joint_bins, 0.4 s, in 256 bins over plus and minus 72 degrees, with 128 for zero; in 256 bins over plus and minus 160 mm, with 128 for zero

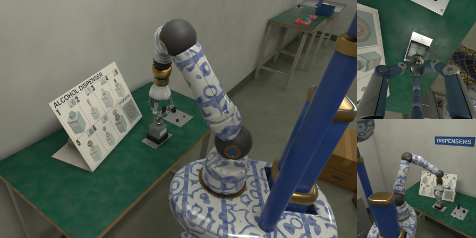R joints 7 33 -56 113 36 52 138, 321 -319 135, 0 1 -100, -77 64 0, 32, tips 0 -22 147, 22 13 147, -21 12 147. Torso joints 533. Base. Camera 226 635 792, 1 -82 -57, -99 -8 10

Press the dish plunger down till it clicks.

128 127 127 128 127 129 128 27 128 133 127 123 125 125 135 125 125 128 128 128 128
